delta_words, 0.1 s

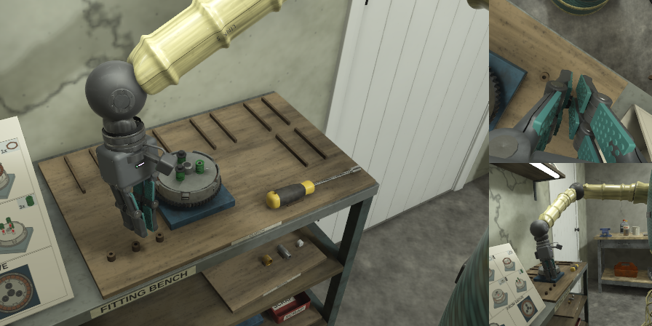R -133 661 615, 11 98 -17, -68 -6 -73, 9. Base. Camera 747, 4 65 76, 100 -6 0

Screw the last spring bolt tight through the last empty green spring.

R right 7 up 12 away 13 tipnear 1 ccw 19 tipleft 5 close 9 B500500500
